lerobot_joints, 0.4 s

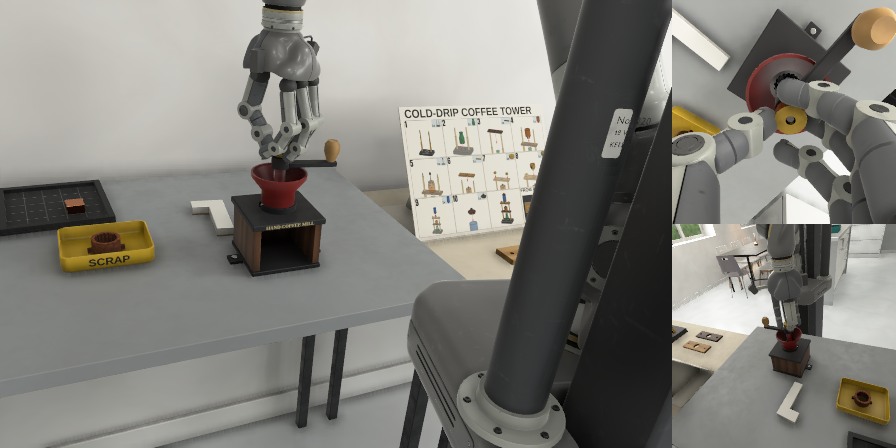R joints -52 18 -19 99 -15 76 141, 483 306 201, 0 0 -100, -67 -74 0, 19, tips 0 -17 174, 30 3 172, 0 25 180, -30 2 172. Torso joints 668. Camera -400 409 491, 88 -21 -43, -19 -98 9
{"j1.pos": -51.5, "j2.pos": 17.7, "j3.pos": -19.0, "j4.pos": 98.6, "j5.pos": -15.3, "j6.pos": 76.5, "j7.pos": 141.1, "grip.pos": 12, "thumb_x.pos": 0.0, "thumb_y.pos": -16.8, "thumb_z.pos": 174.3, "index_x.pos": 30.3, "index_y.pos": 3.1, "index_z.pos": 172.2, "middle_x.pos": 0.0, "middle_y.pos": 25.0, "middle_z.pos": 180.2, "ring_x.pos": -30.3, "ring_y.pos": 1.6, "ring_z.pos": 171.8, "t1.pos": 667.8}

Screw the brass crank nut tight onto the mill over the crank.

{"j1.pos": -53.9, "j2.pos": 17.7, "j3.pos": -22.9, "j4.pos": 99.0, "j5.pos": -13.9, "j6.pos": 76.7, "j7.pos": 162.6, "grip.pos": 2, "thumb_x.pos": 0.0, "thumb_y.pos": 7.1, "thumb_z.pos": 162.3, "index_x.pos": 30.3, "index_y.pos": 3.4, "index_z.pos": 172.2, "middle_x.pos": 0.0, "middle_y.pos": -3.3, "middle_z.pos": 169.0, "ring_x.pos": -30.3, "ring_y.pos": 2.2, "ring_z.pos": 171.9, "t1.pos": 667.9}
